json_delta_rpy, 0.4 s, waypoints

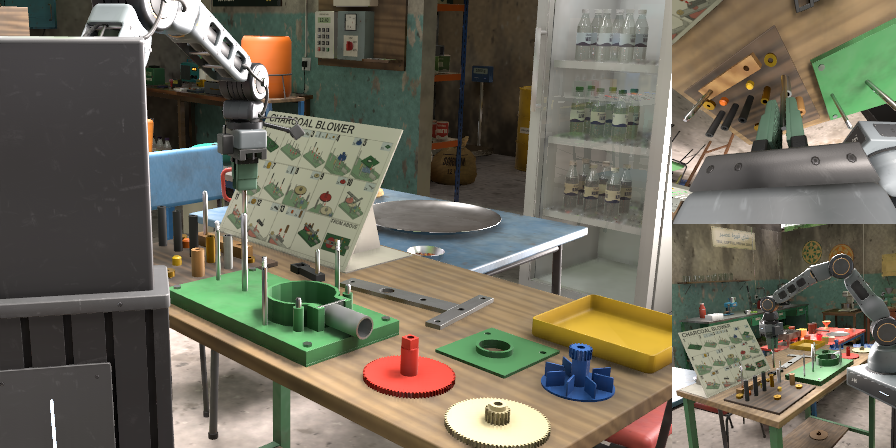R 446 -289 173, 0 1 -100, -97 -23 0, 9. Base. Camera -1087 -108 474, 95 -22 -24, -22 -97 1

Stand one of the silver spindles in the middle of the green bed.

{"arm": {"position": {"x": -146.4, "y": -6.3, "z": 11.9}, "rotation": {"roll": 0.1, "pitch": 0.2, "yaw": 0.0}, "grip": 0.07}}
